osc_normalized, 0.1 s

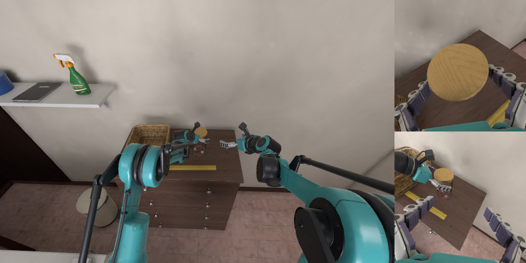R 658 -151 274, 74 33 -59, 41 -91 0, 116. L 811 18 132, 68 -32 -66, -43 -90 0, 116. Camera 59 2 872, 73 3 -68, 4 -100 0

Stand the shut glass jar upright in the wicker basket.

[0.000, 0.000, 0.000, 0.000, 0.000, 0.000, -1.00, 0.000, 0.000, 0.000, 0.000, 0.000, 0.000, -0.45]
